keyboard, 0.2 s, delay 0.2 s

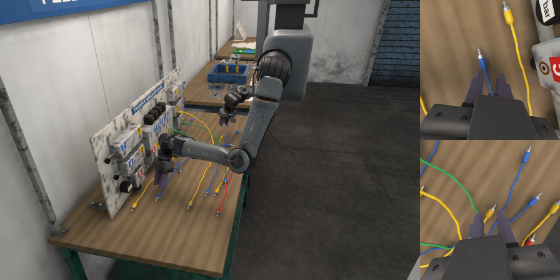R 70 757 1537, -21 88 42, 89 0 46, 26. L -248 812 1025, -24 93 -29, -77 0 64, 25. Base. Camera 871, -1 49 87, 100 2 0

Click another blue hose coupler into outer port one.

L> a1 f4 s6 q7
